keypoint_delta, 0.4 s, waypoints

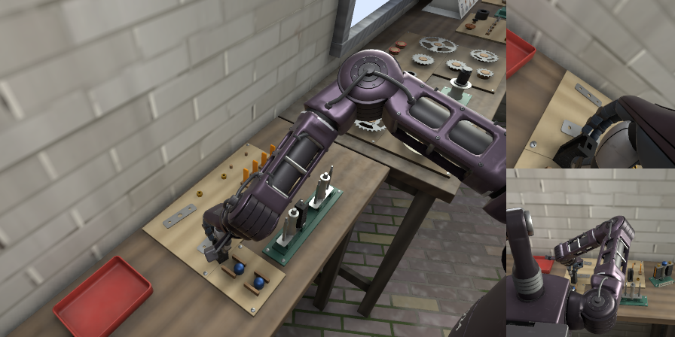R -64 602 401, 0 100 0, -60 0 80, 27, tips 13 19 105, 20 59 106, 5 60 105, -9 34 55, -18 33 50. Base. Camera 1536, 0 70 71, 100 -1 0

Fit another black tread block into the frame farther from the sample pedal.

R500500500487501519515501482t500504500i500492500m500492500r500500500l500500500 B500500500
